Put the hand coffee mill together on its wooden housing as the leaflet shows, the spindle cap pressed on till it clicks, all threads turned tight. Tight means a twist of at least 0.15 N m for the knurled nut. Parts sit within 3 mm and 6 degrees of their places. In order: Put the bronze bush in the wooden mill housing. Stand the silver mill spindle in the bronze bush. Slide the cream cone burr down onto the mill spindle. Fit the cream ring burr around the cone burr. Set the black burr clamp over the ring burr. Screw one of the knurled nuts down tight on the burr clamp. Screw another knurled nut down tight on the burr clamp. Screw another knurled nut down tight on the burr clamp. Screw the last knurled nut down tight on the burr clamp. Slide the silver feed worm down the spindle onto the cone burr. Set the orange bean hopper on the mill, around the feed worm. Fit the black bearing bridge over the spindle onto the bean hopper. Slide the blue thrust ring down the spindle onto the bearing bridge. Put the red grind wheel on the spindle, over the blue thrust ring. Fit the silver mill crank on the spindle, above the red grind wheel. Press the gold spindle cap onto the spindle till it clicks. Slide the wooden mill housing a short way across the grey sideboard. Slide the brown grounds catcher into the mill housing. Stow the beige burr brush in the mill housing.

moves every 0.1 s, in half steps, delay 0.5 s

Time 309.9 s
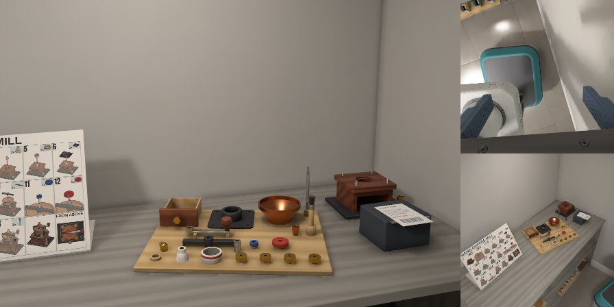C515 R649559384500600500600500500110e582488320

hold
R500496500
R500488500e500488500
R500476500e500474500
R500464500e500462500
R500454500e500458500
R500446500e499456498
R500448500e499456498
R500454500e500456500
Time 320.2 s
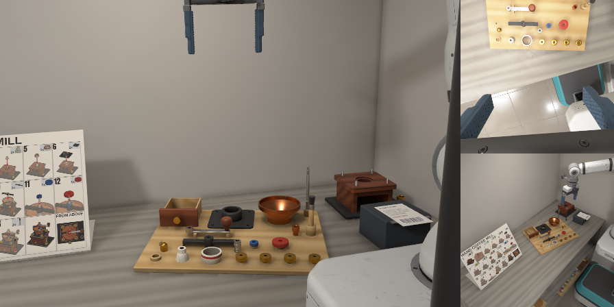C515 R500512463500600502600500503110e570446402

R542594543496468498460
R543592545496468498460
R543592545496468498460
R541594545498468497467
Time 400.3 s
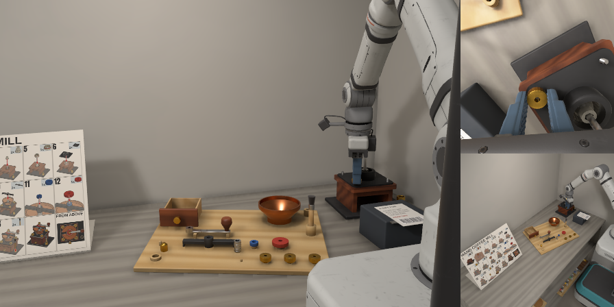C515 R583602539503600503541496591024e582480468

R501500502504604505500
R501500502505604506500
R501500502502602506500
R501498502502602506500
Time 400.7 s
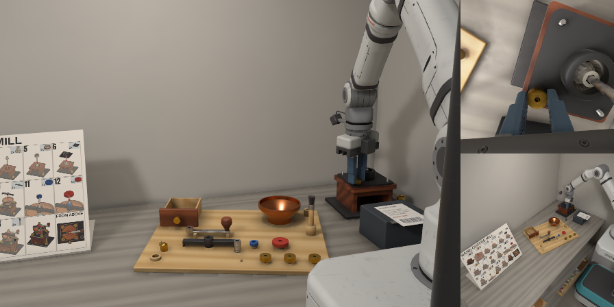C515 R583602539503600504589496546024e582480468

R501498502504604505500
R501498502505604504500
R501498502505604504500
R500498500505604506500
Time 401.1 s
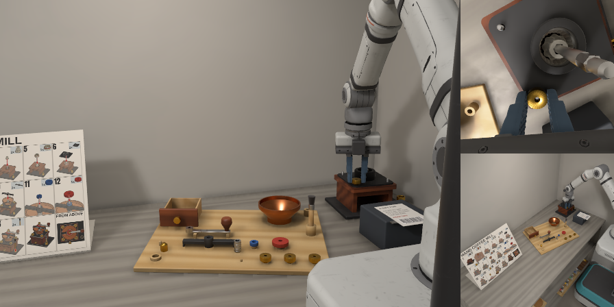C515 R583602539503600504596498472024e582480468

R500498500505604506500
R500498500505604504500
R500498500505604504500
R500498500504604505500
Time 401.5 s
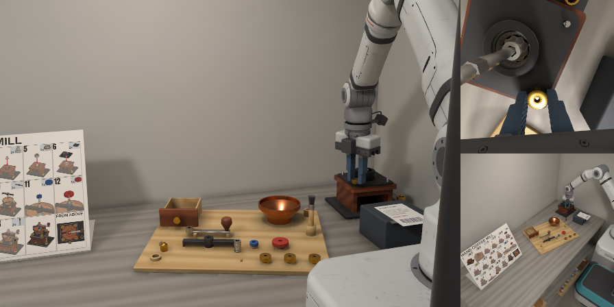C515 R583602539503600503551501414024e582480468

R502500499504598505500
R500500500502562503500
R500500500
R500500500500506500500
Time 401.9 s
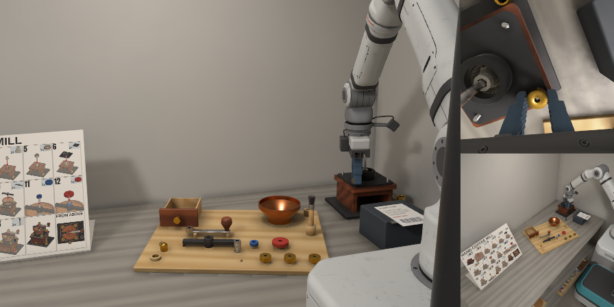C515 R583602539503600503478504403024e582480468

hold
R500500500502502499500
hold
hold
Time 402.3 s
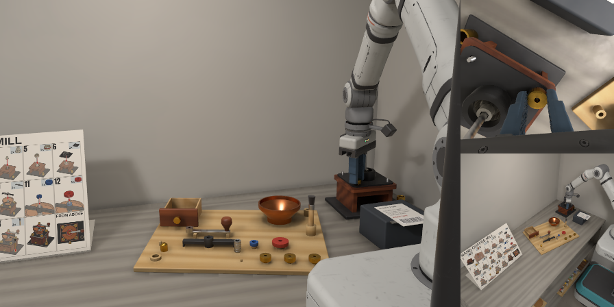C515 R583602539502600503430504429023e582480468

R500500500502502499510
R500500500502502499509
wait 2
R500496500
R500482500
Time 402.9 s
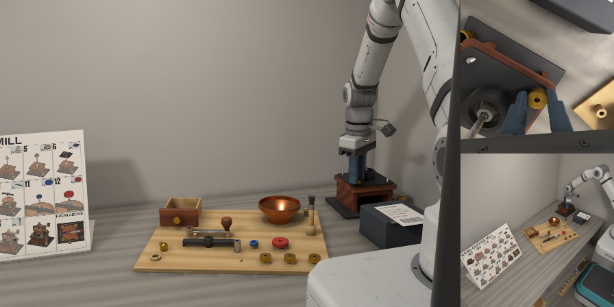C515 R583602539502600503430504429023e582480468

R500468500
R496466498
R485472494500498500500
R463474480500490503500
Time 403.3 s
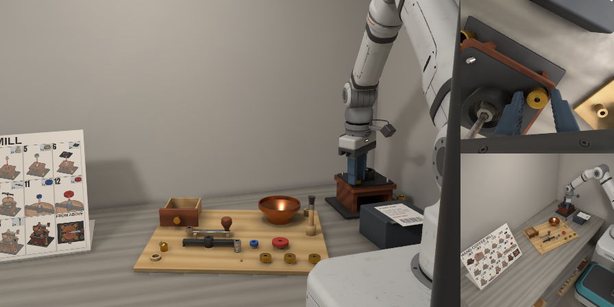C515 R583602539502600504429505430032e582480468

R439474465501482504500
R422478448504470505500
R414486434506460508505
R414496424506452511500
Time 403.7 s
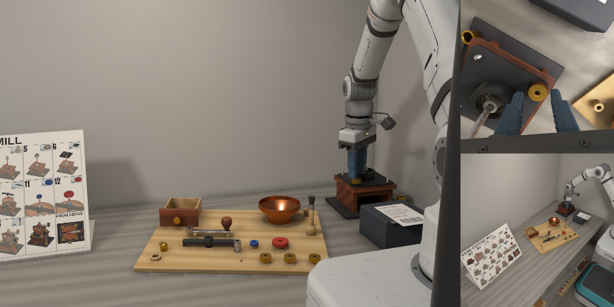C515 R583597539502600504429505430032e582477465

R418504419502446513500
R419512418501442514500
R421518417501442514500
R423520413501440514500
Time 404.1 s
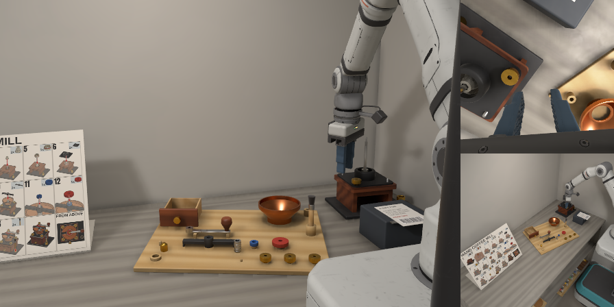C515 R572592532500600505439504421032e577471459

R425522412499440516500
R426522410496438515500
R426522410494438515500
R428524409492438516500
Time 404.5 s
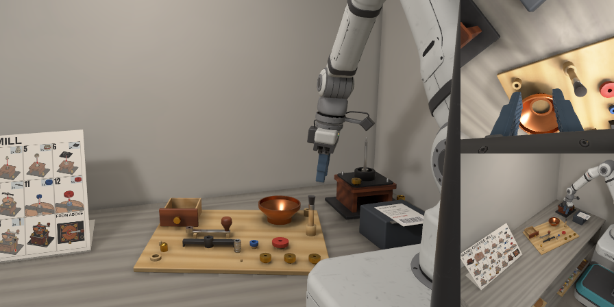C515 R554592516489599506472503404037e571465451

R429528411491440514500
R434536414491442512500
R441544424491450512500
R462544449493466508500
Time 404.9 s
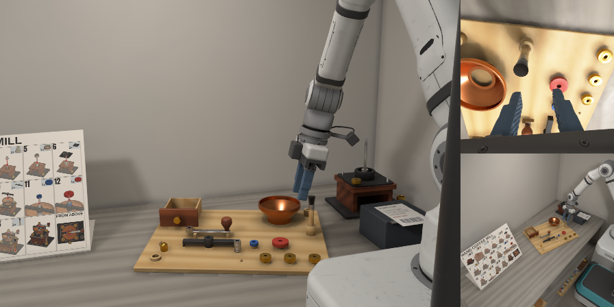C515 R538597497477597498516502401037e566463447

R481538474495482504500
R494524492
hold
R500500500
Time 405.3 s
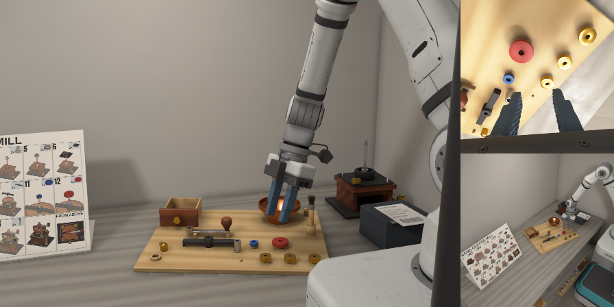C515 R521604476473594480560500420037e554467448

hold
R500502500
R500512500
R500526500
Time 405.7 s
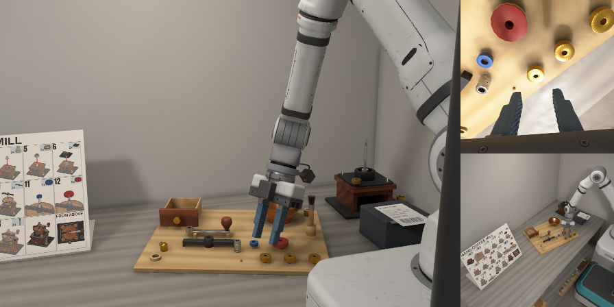C515 R517611471473593474569500428037e551471452

R498536501
R498540501
R500532500
R500522500
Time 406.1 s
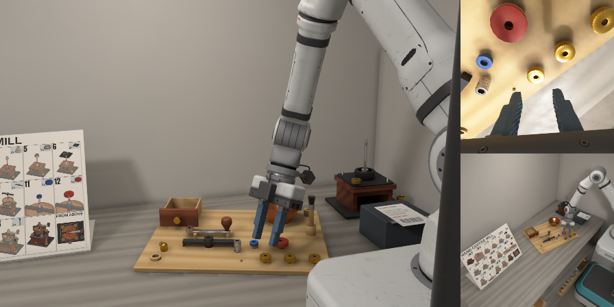C515 R517611471473593474569500428037e550472452

R500510500
hold
hold
R502500499500500500478
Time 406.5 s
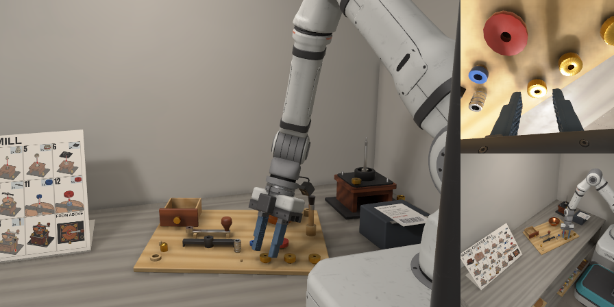C515 R517619471473593474569500428037e548478457

hold
R500500500
hold
hold
hold
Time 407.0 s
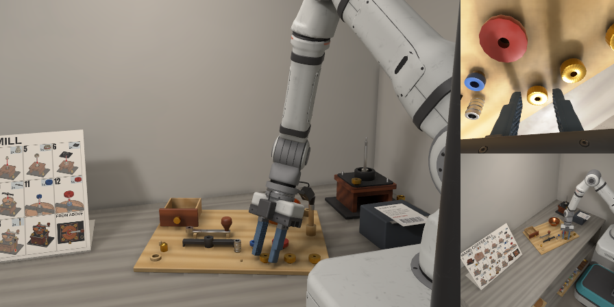C515 R517620471473593474569500428037e547479458

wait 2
R500478500
R502456506500496500500
R509436528500486500500
R517430557500474500500
R525438581500462500500
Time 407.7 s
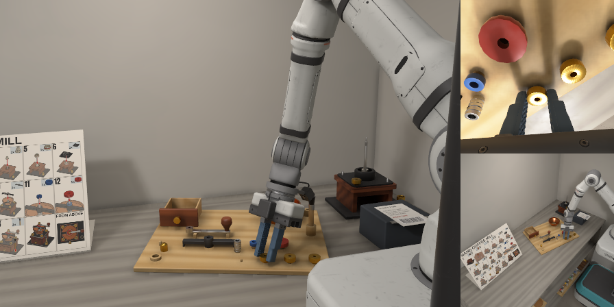C515 R517621471473593474569500428024e547479458

R529450593500456500500
R531462599499452498500
R532468601502452499500
R535470601502450499500
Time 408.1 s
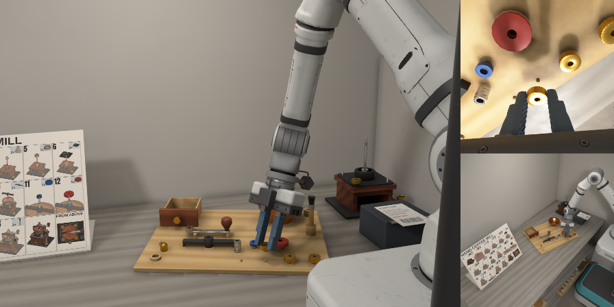C515 R518613474474593473572500431024e550474454

R539468600502450499500
R547468600500450500500
R551468596500448500500
R561468592502446499500
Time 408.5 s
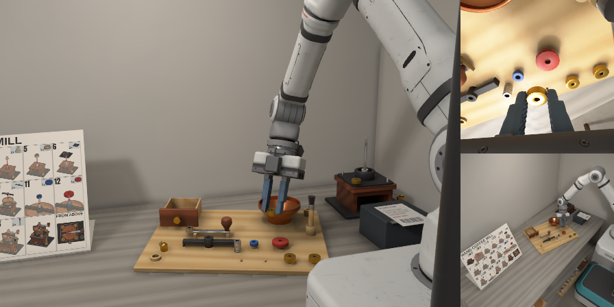C515 R524601492483592466590500456024e555475458

R565468588502446499500
R572468584502446499500
R577468580502446499500
R585470574502448499500
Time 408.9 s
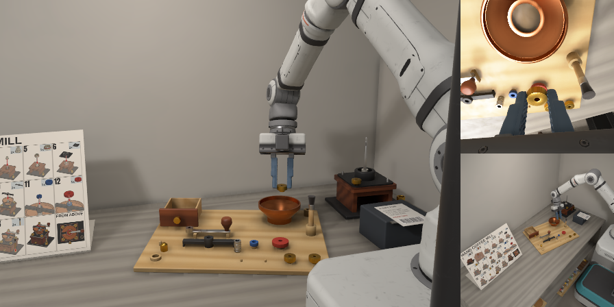C515 R532594514496593462600500491024e557483466

R590474571500450497500
R595486564499454498500
R597498560500458500500
R600512555502466499500
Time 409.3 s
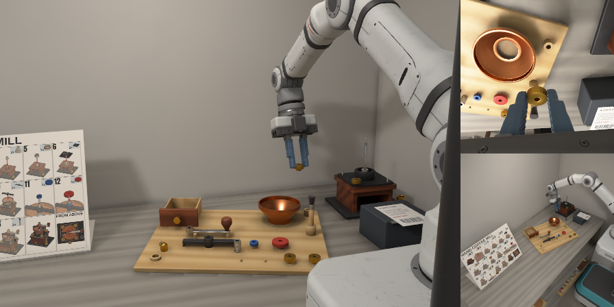C515 R546588533511593464595500531024e560492473

R600522551502472499500
R598536545502478499500
R596546539502484499500
R586548529
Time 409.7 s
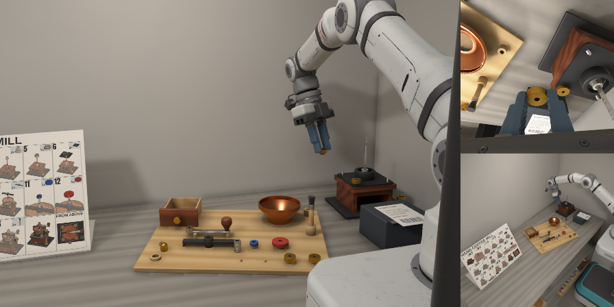C515 R568583550525592471575501566024e568500480

R571544522500496500500
R545532514
R523522508
hold
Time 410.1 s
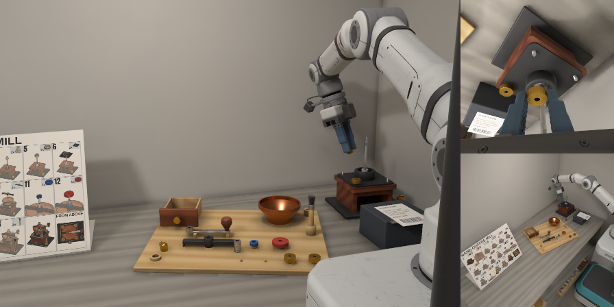C515 R586587559529593476563500578024e575507484

R502502499
hold
hold
R498506501
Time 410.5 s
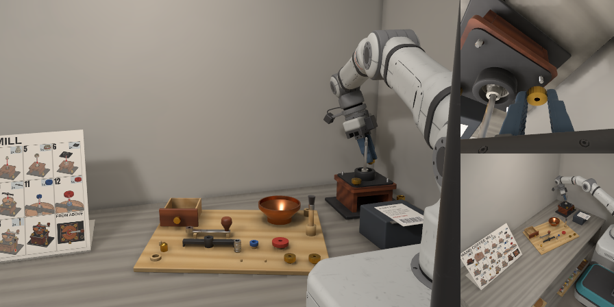C515 R601596564530593477559501581024e583517487

R498514501502500499500
R500518500
R500516500
hold
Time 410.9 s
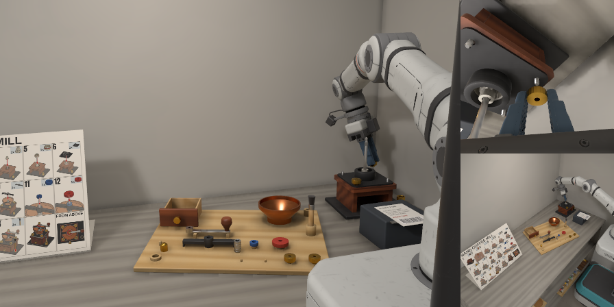C515 R602597564530593477559500581024e583518488

hold
hold
R500498500500500500510
R500498500500500500506
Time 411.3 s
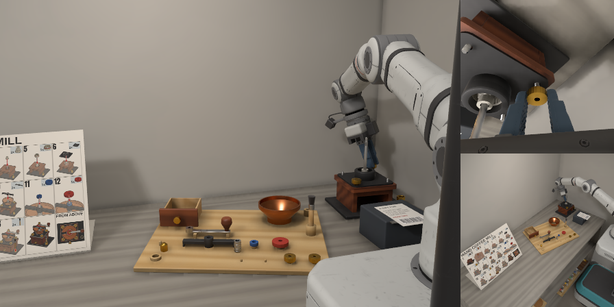C515 R602600564531593478559499581024e583519488

hold
hold
R499500498504500505500
R499502498507500512500
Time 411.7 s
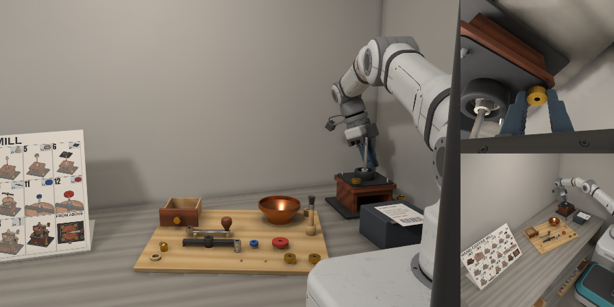C515 R602601564531593478559499581024e583519488

R500500500510502520500
R501502502513502525500
R500502503515500526500
R498500501516500528500
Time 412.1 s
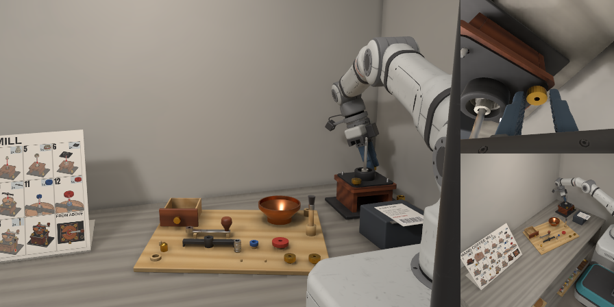C515 R602601564531593478559500581030e583520488

R498502501515500526500
R498500501511500522500
R498500501508488514500
R498500501504464509500
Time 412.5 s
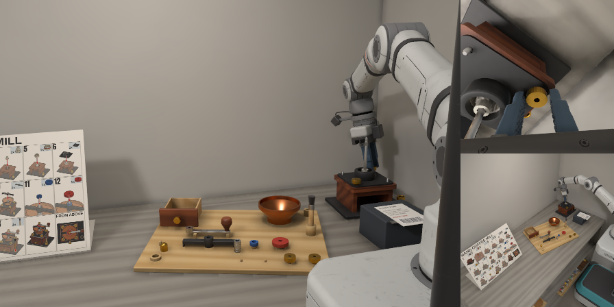C515 R602602565514598487560502580030e588511485

R499500498502460503500
hold
R500498500500494500500
hold
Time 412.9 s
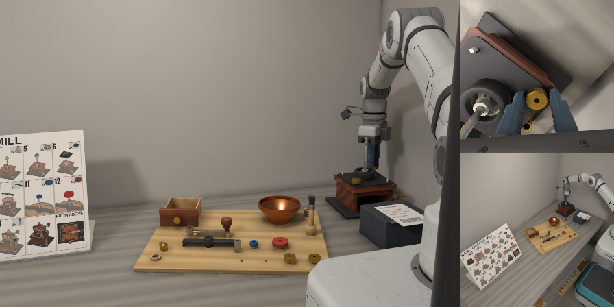C515 R602602565499600496557504582030e592505483

R502500499500500500485
hold
hold
R500498500
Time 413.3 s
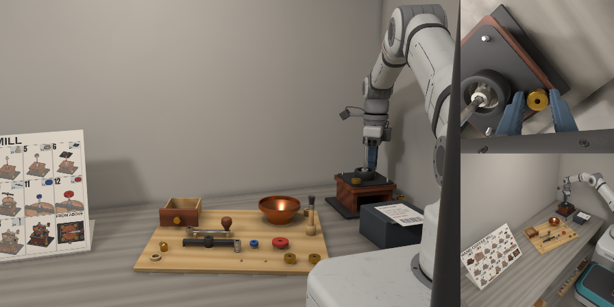C515 R601602565498600496541504591030e593505483

hold
hold
hold
R500498500500500500490
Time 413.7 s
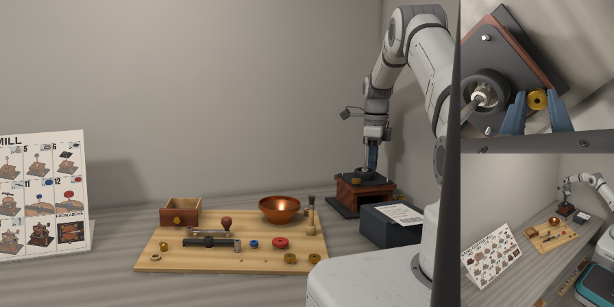C515 R602602565498600496541504591023e593505483

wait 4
R500498500499546498500
R500498500498592497500
R500498500498612497500
R500498500498612497500
R500498500498612497500
R501498502496612498500
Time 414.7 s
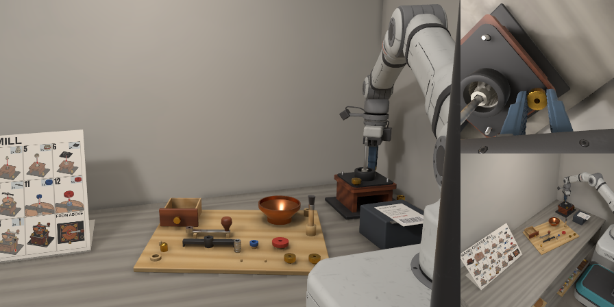C515 R602602565498600496551504586022e593505483

R501498502496612498500
R501498502498614497500
R501498502498614497500
R501498502496612495500
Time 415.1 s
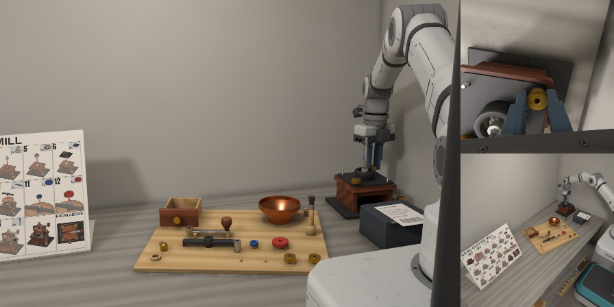C515 R602602565498600497595503531022e593505483

R503498500496612495500
R503498500496612495500
R503498500496614495500
R503498500496614495500
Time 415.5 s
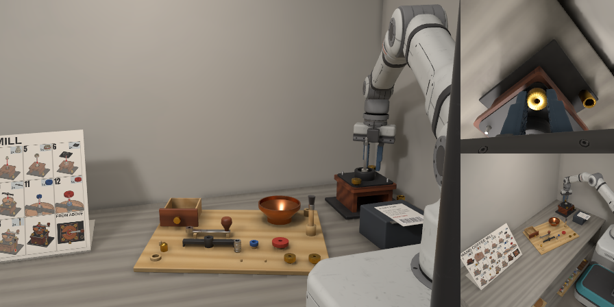C515 R601602565497600496581501442022e593505483

R503498500496612495500
R503498500495612496500
R502498499495612496500
R502498499495612496500
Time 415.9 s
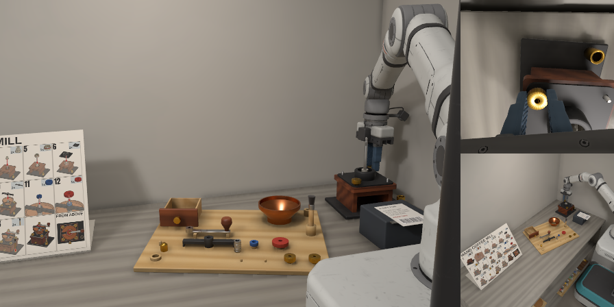C515 R601602565497600497512498401022e593505483

R502498499495612496500
R502498499496606498510
R502498499497568500508
R502498499499526498500
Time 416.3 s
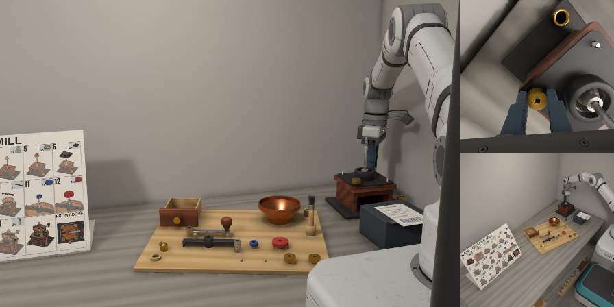C515 R601602565497600497436496424022e593504483

hold
R499500498500492500500
R499500498500454503500
R500500500501412502500
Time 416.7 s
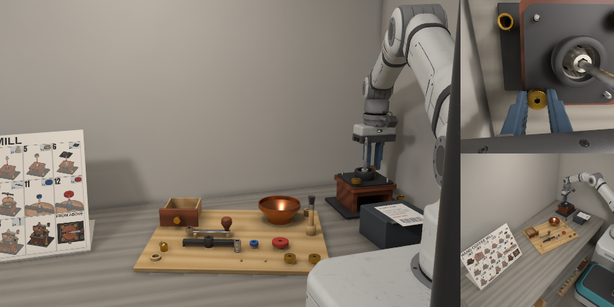C515 R601602565497600497402497480023e593505483

R500500500502390503500
R500498500502388503500
R502498499502388503500
R500500500502388503500
